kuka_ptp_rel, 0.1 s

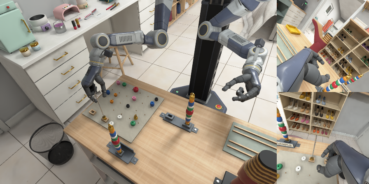R joints -8 48 34 64 -2 -70 -1, 682 -235 111, 10 36 -93, 96 -27 0, 15, tips 15 26 124, 15 68 125, 6 43 75, -10 40 66, -22 39 60. L joints 89 -36 -42 118 57 -54 0, 472 233 175, 78 -60 -18, -61 -79 0, 21, tips 16 -21 125, 15 -72 125, 7 -44 74, -10 -40 66, -22 -39 60. Torso joints 556. Base. Camera 992 237 652, -55 -45 -71, -55 83 -9

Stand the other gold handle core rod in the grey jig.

R: PTP_REL {A1 0.54, A2 0.75, A3 -0.18, A4 -3.97, A5 -0.14, A6 3.13, A7 -0.01}
R: GRIP(15.6)
L: GRIP(21.5)
